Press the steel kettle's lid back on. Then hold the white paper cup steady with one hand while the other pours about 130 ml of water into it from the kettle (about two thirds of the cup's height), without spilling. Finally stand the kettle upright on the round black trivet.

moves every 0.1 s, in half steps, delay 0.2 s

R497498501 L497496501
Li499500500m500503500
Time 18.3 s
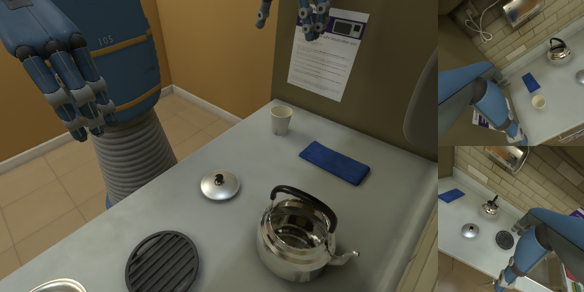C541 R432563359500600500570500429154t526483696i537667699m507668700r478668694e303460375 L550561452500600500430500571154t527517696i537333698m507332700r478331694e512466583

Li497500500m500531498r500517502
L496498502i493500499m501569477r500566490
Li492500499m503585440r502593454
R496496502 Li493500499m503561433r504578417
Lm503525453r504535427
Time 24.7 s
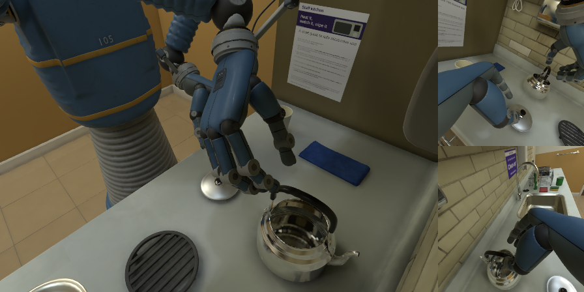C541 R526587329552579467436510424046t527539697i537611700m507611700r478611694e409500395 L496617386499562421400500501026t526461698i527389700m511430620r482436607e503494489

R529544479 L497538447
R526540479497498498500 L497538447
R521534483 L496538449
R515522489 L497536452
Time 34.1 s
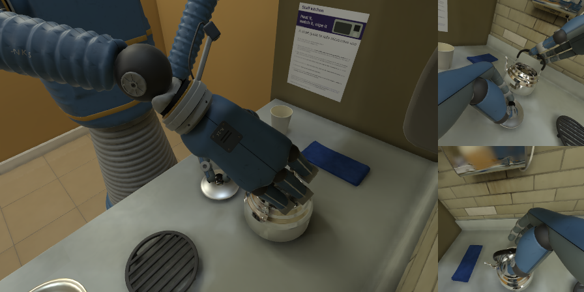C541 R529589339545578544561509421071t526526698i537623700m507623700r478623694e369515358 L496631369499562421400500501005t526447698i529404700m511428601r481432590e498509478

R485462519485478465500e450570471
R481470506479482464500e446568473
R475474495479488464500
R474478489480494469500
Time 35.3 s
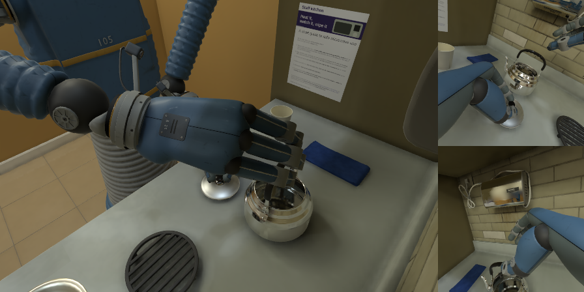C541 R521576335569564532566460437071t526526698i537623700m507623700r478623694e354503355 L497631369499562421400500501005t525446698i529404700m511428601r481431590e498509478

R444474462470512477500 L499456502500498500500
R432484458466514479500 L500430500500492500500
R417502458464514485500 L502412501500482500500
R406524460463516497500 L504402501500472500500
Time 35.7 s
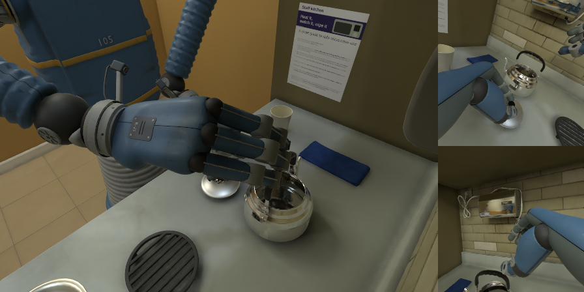C541 R513571325581557514553440440071t526526698i537623700m507623700r478623694e349499355 L497627369499562421400500501005t525446698i529404700m511428601r481431590e498504479

R399542460465516505500 L506406499500464500500
R398552464464518514500 L511422498500460500500
R398554464466520518500 L518442498500458500500
R403550465466520521500 L523464494498456499500
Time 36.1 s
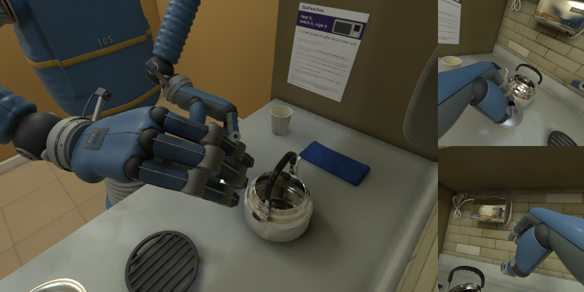C541 R496575316583555492545426451071t526526698i537623700m507623700r478623694e341497354 L498611368512562422401500484005t525446698i529404700m511428601r481431590e492494478

R406546467469520525500 L527478496498458499500
R414538473473520525500 L525488495498462499500
R424532480479518524500 L521490498498468499500
R442524489484514520500e504488505 L516490499498476499500
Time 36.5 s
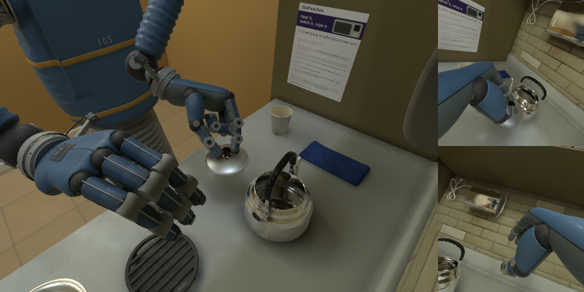C541 R478584307574560469547421460071t526526698i537623700m507623700r478623694e338493355 L503605368532562428409500460005t525446698i529404700m511428601r481431590e486496473

R462518496489510516500 L512492501500484500500
R482508502 L506494502500492500500
hold
hold
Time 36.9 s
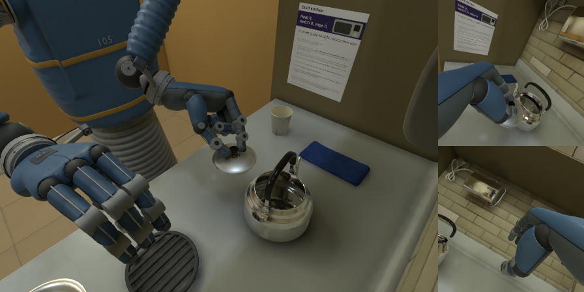C541 R468589302564563457552423464071t526526698i537623700m507623700r478623694e337489356 L506604367541562433415500447005t525446698i529404700m511428601r481431590e483499470

L499496504498500499500t503486496
hold
hold
hold
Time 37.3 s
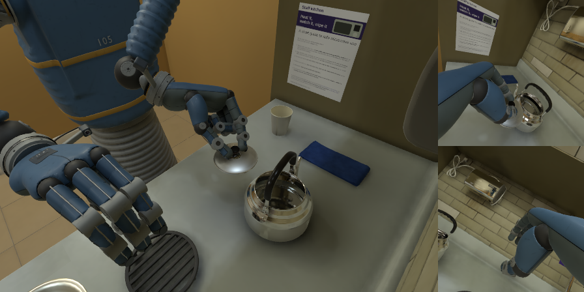C541 R467589303563564457553423463071t526526698i537623700m507623700r478623694e337489356 L507604367542562433416500446005t525446698i529404700m511428601r481431590e483499469

hold
R503496507
R503496509
hold
hold
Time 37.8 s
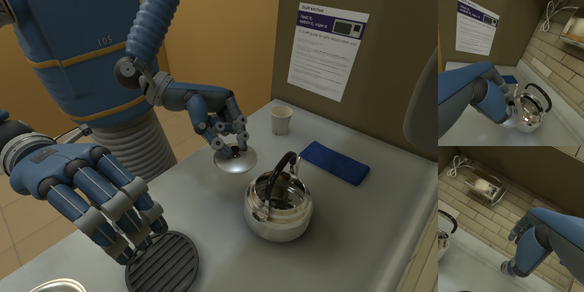C541 R468589303563564457553424463071t526526698i537623700m507623700r478623694e337489356 L507604367542561433416500446005t525446698i529404700m511428601r481431590e483499469

hold
hold
Rt510505501i500508500m500502501
Rt552531495i502538497m500519503r499510501
Rt581565474i505572482m500557502r497535501
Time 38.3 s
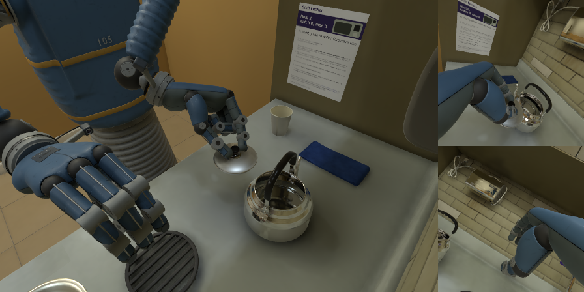C541 R468589304563564457553424463071t529527699i537624700m507623700r478623694e337489356 L507604367542561433416500446005t525446698i529404700m511428601r481431590e483499469

Rt572593447i508582466m501601476r495567490
Rt523601430i507559465m501589467r493587467
Rt486577443i504527479m501550472r494567464
Rt481538470i502514485m501521482r498523485
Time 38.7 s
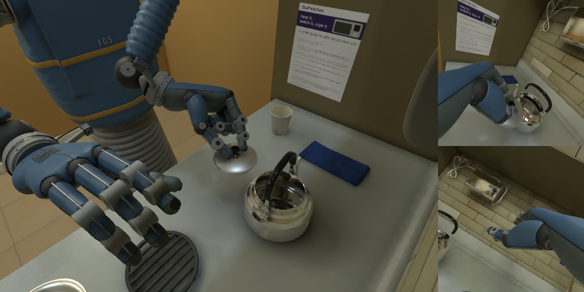C541 R468589304563564457553423464069t619623648i545714669m507722683r473694684e337489356 L507604367542562433416500446005t525446698i529404700m511428601r481431590e483499469

R501496503t490510493i501502497m500508492r500502498
Ri498474515m500487508r501491507
Rt504495505i496436520m500444524r502466516
Rt506492507i496424507m501417514r504431514 Lt504486496
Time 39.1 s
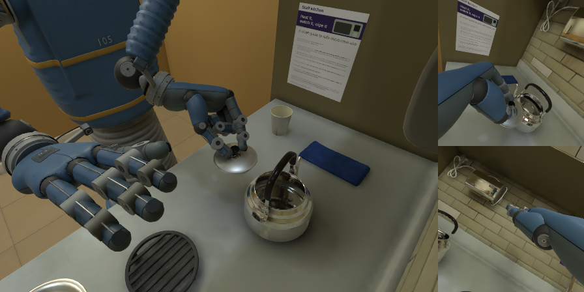C541 R468589303563564457553423463040t600661619i546717664m508737670r471719667e337489356 L507604367542561433416500446005t525446698i529404700m511428601r481431590e483499469

R499496504t506492506i497441492m501421496r504427501
Ri499469491m500454489r503447489
Ri499487496
Ri500495498m500494497r501490495
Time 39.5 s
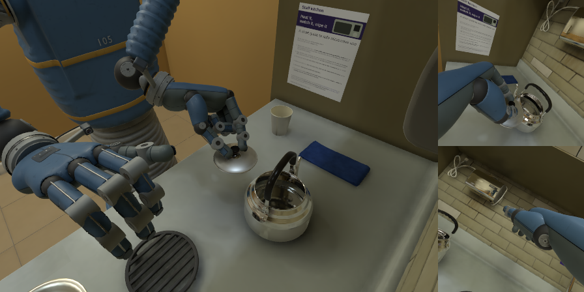C541 R468589303563565457553424463000t606653627i541634669m509641680r476637675e338489356 L507604367542561433416500446005t526446698i529404700m511428601r481431590e483499469

Rr500496497
L511496495
Rr500499499 L525498481
L542498463
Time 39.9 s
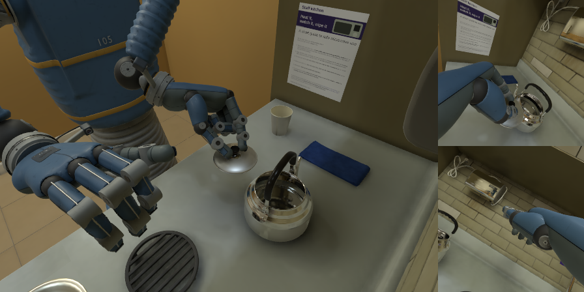C541 R468589303563564457553424463000t607652627i541629667m508635677r476627669e338489356 L507604367542561433416500446005t526446698i529404700m511428601r481431590e483499469

L557498449
L564498442500500500500
L569498438
L569496438
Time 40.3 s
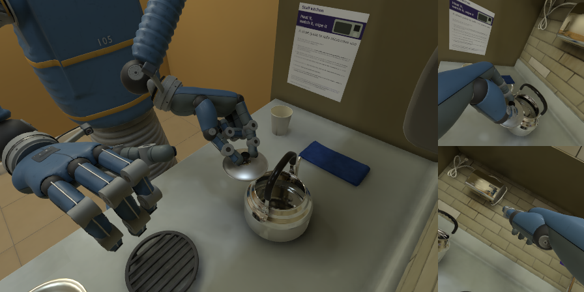C541 R468589303563564457553424463000t607652627i541629667m508635677r476626669e338489356 L516605358542562434416500446005t526446698i529404700m511428601r481431590e483503468

L568496440
L558500450
L544508465
L525514481
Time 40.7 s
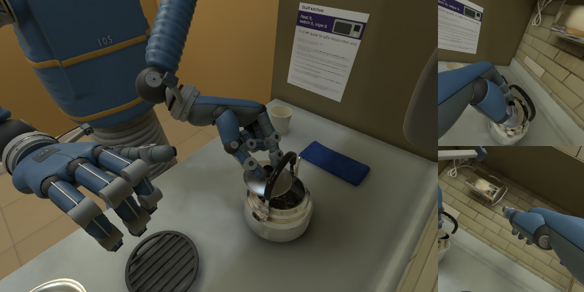C541 R468589303563564457553424463000t607652627i541629667m508635677r476626669e338489356 L527605347542563435416500446005t526446698i529404700m511428601r481431590e482511466

L512518493
L504516501
L499516504
L497514505
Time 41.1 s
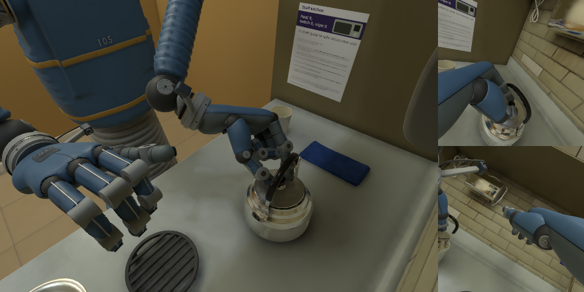C541 R468589303563564457553424463000t607652627i541629667m508635677r476626669e337489356 L531608344543562434416500446005t526446698i529404700m511428601r481431590e482515464

hold
Lt500487496
hold
hold
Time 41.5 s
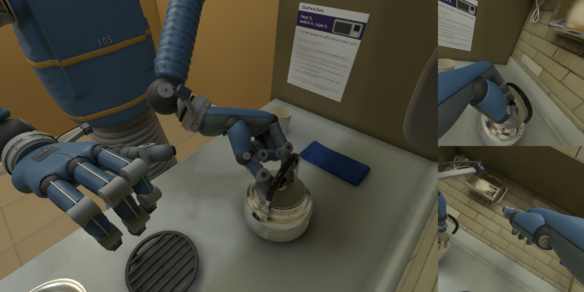C541 R468589304563564457553424463000t607652627i541629667m508635677r476626669e338489356 L531609344543561433416500446005t528446698i529404700m511428601r481431590e482516464

hold
L498504503t500494498i501507498
L498500503t500501500i500499500
L498496503t500502500i500498500
L498492503t500503500i500497500
L498488503t500504500i500497500
L495488507t499508500i498491499m500502504r500502505
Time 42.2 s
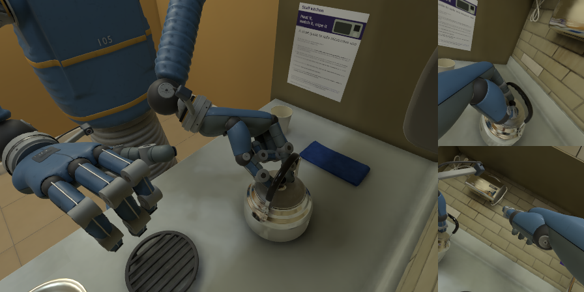C541 R468590303563565457553424463000t607652627i541629667m508635677r476626669e338489356 L531609344542562434416500446008t528448698i529401700m511428601r481431590e482516464

L488490521t499508500i498490499m500501507r500504510
L478492539i498490500m500503508r500504511
L465488561i498493500m500500510r500501509
L453482579i500499500m500500506r500501506
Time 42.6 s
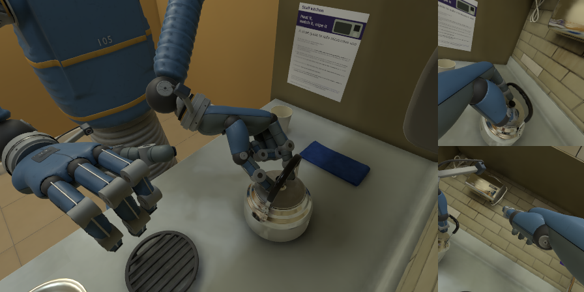C541 R468589303563564457553424463000t607652627i541629667m508635677r476626669e337489356 L530608345542562434416500446020t527457698i528393699m511430607r482434598e483513465

L443472594i500503500m500500504r500500504
R501496506 L439464603m500500504
R516496509 L450460611502502501500
R536494515500502500500 L465464619502504501500m499500504r500500501e537442552
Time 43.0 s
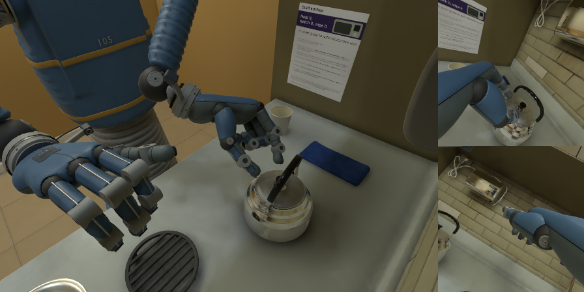C541 R468589304563564457553424463000t607652627i541629667m508635677r476626669e337489356 L521605359542561433415500447022t527458697i527390700m511431614r482435605e486501471

R566492524500504500500 L493474626502508501500i500501500m499499503
R588492534500506500500 L519484632502512501500
R610492541497506501500 L538492633500516500500
R618490544497506501500 L544494634500518500500
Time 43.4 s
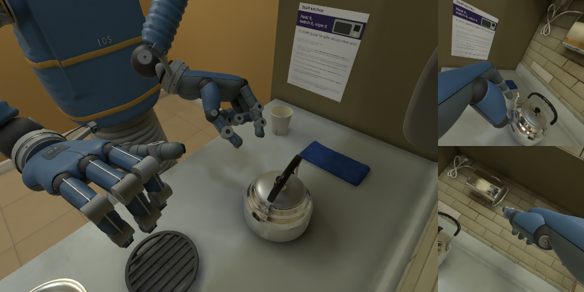C541 R475589306563565457553424462000t607652627i541629667m508635677r476626669e346489358 L516599379540561431413500450022t527458697i528391700m511431619r482435606e494489482

R621490547497506501500 L544494634500518500500
R619488545498506499500 L544492634500516500500
R620490548498506499500e614534539 L542494633500516500500
R620496551498506499500e610540541 L542494630500516500500
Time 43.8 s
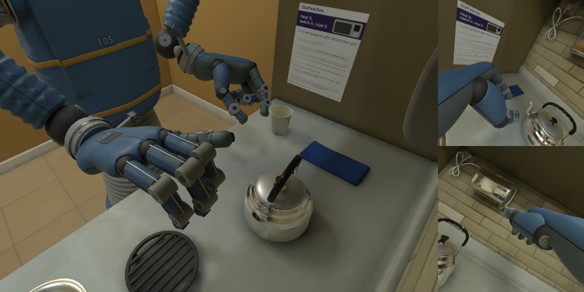C541 R495588312561565454552424461000t607652627i541629667m508635677r476626669e365490364 L523598401531560426408500461022t527458697i528391700m510430619r481435607e506481501

R619502557 L540494622500516500500
R615510562 L535496609500514500500i500501500
R609516567497502498500 L526496586500510500500
R602524570 L517496560500506500500
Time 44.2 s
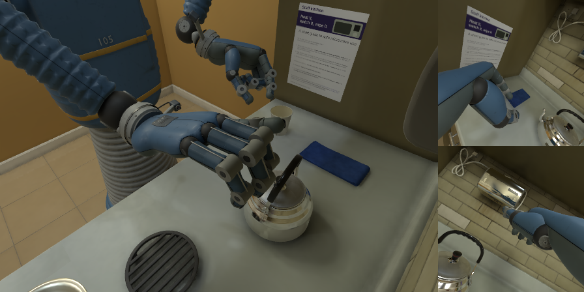C541 R516589320559565453551424459000t607652627i541629667m508635677r476626669e382494372 L530597422523559423404500471022t527458697i528391700m510430619r481435607e515477522

R590526567 L507496532i500501500
R579524559
R559518545
R541512533 L496496499
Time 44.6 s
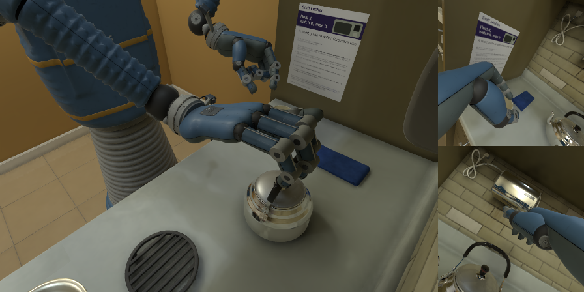C541 R534593332558565452550424459000t607652627i541629667m508635677r476626669e397502381 L533597432519558421403499476022t527458697i528392700m510430619r481435607e518476532

R521504519
hold
hold
R497496501 Li501500500m499500500
